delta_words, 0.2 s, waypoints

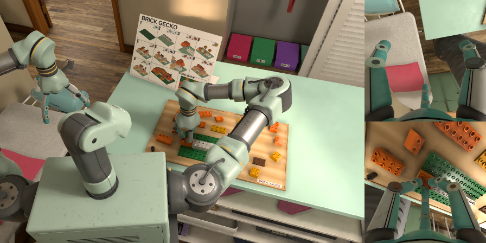R 33 911 702, 0 100 0, 97 0 -25, 15, tips 0 -16 146, 13 8 146, -13 8 147. L -410 735 702, 0 100 0, 100 0 7, 142, tips 0 82 147, 71 -41 147, -71 -41 147. Base. Camera 970, 1 76 65, 100 -2 0

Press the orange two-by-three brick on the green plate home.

R right 0 close 8t500504500i496498500m504497500 L right 0 B500500500
